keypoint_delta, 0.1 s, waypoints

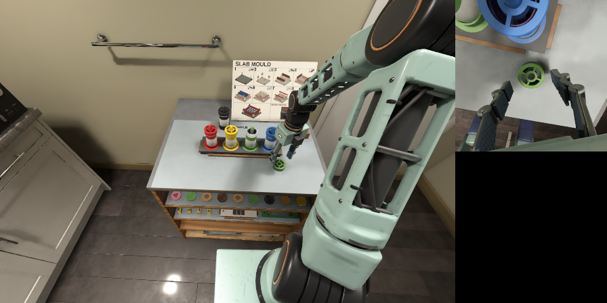R 226 613 471, 0 100 0, 91 0 42, 75. Base. Camera 685, 0 77 64, 100 0 0

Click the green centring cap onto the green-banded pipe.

R500525500 B500500500
